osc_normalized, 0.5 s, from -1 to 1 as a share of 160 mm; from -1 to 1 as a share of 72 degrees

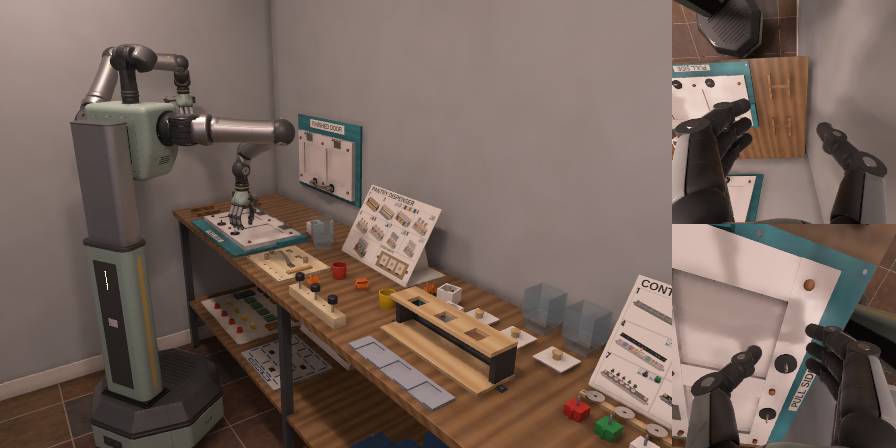R 307 -302 914, -2 -1 -100, -98 21 2, 51, tips 0 -35 145, 23 33 147, 0 34 147, -23 33 147. L 578 190 1272, -1 0 -100, 63 77 -1, 76, tips 0 48 145, 23 -46 147, 0 -46 146, -23 -46 147. Base. Camera -1443 -1523 1619, 86 39 -32, 41 -91 0

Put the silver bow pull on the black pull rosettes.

[-0.316, -0.637, -0.011, 0.010, 0.000, -0.111, 0.20, 0.000, 0.000, 0.000, 0.000, 0.000, 0.000, 0.000, 0.000, 0.000, 0.000, 0.000, 0.000, -0.001, -0.002, 0.000, 0.000, 0.000, 0.000, -0.21, 0.000, 0.000, 0.000, 0.000, 0.000, 0.000, 0.000, 0.000, 0.000, 0.000, 0.000, 0.000, 0.000, 0.000, 0.000]
